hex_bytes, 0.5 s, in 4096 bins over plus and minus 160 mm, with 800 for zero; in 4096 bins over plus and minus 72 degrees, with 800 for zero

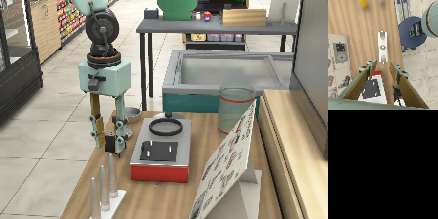R -162 570 1035, 0 100 0, -91 0 42, 52. Camera 774, 0 41 91, 100 1 0

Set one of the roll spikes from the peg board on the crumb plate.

7FB805A4B800800800B4B
